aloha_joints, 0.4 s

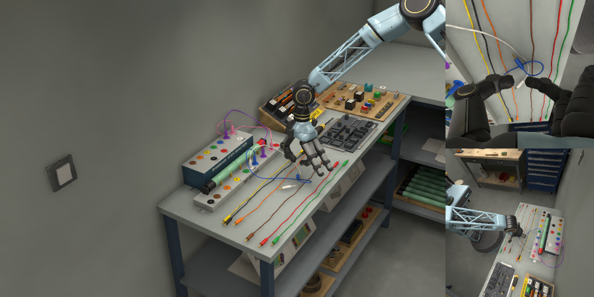R joints 43 57 46 100 136 -44 37, 732 -93 76, 0 14 -99, -97 25 3, 20, tips 0 -23 158, 30 123 158, 0 20 160, -30 124 157. Torso joints 604. Base. Camera 141 1331 1099, 46 -71 -52, -86 -51 -7
[0.755, 0.999, 0.804, 1.741, 2.371, -0.776, 0.642, 0.13, 0.000, -0.023, 0.158, 0.030, 0.123, 0.158, 0.000, 0.020, 0.160, -0.030, 0.124, 0.157, 0.604, 0.000, 0.000, 0.000]

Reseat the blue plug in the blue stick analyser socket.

[0.699, 0.969, 0.705, 1.720, 2.528, -0.745, 1.120, 0.13, 0.000, -0.023, 0.158, 0.030, 0.125, 0.157, 0.000, 0.020, 0.160, -0.030, 0.125, 0.157, 0.604, 0.000, 0.000, 0.000]
